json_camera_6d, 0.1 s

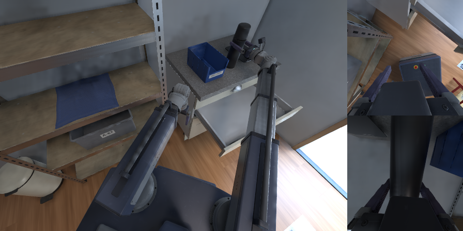R 393 -457 858, -45 -73 50, -89 38 -26, 73. L 35 28 814, 0 57 82, 91 35 -23, 80. Camera 1416, 0 -56 -83
{"right": {"position": [0.393, -0.457, 0.858], "rotation": [0.001, 0.566, 0.825, -0.891, 0.376, -0.256], "gripper": 0.073}, "left": {"position": [0.035, 0.028, 0.814], "rotation": [0.418, -0.747, 0.517, 0.908, 0.346, -0.235], "gripper": 0.080}}

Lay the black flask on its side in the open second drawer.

{"right": {"position": [0.393, -0.457, 0.858], "rotation": [0.001, 0.566, 0.824, -0.891, 0.375, -0.257], "gripper": 0.063}, "left": {"position": [0.035, 0.028, 0.814], "rotation": [0.418, -0.747, 0.517, 0.908, 0.346, -0.235], "gripper": 0.080}}
